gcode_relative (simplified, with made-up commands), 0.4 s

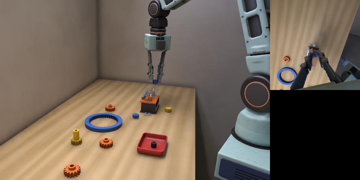R 469 -121 127, 1 -1 -100, -64 -76 1, 24. Base. Camera -37 765 397, 54 -78 -31, -82 -58 3

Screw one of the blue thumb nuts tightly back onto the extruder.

G91 G1 X-11.3 Y16.6 Z-3.4 A0.0 B0.1 C1.0 S0.0
